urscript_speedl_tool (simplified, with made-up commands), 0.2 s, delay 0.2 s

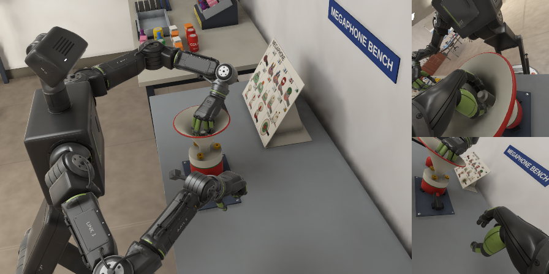R -12 960 998, 12 98 18, 56 -21 80, 44, tips 15 17 124, 24 76 125, 7 77 125, -10 40 66, -21 39 59. L -91 983 1362, -9 99 -10, 64 14 76, 33, tips 13 -22 124, 24 -69 125, 6 -69 126, -10 -43 56, -22 -42 51. Base. Camera 1163, -5 59 80, 100 8 0

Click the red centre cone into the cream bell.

right: speedl(in_tool([0.002, 0.001, 0.000, 0.00, 0.00, 0.00]), a=5)
right: rq_move(137)
right: set_thumb([0.000, 0.000, 0.000])
right: set_index([0.000, 0.000, 0.000])
right: set_middle([0.000, 0.000, 0.000])
right: set_ring([0.000, 0.000, 0.000])
right: set_little([0.000, 0.000, 0.000])
left: speedl(in_tool([0.001, 0.003, 0.000, -0.02, -0.27, -1.89]), a=5)
left: rq_move(166)
left: set_thumb([0.000, 0.000, 0.000])
left: set_index([0.000, 0.000, 0.000])
left: set_middle([0.000, 0.000, 0.000])
left: set_ring([0.000, 0.000, 0.000])
left: set_little([0.000, 0.000, 0.000])
set_base([0.000, 0.000, 0.00])
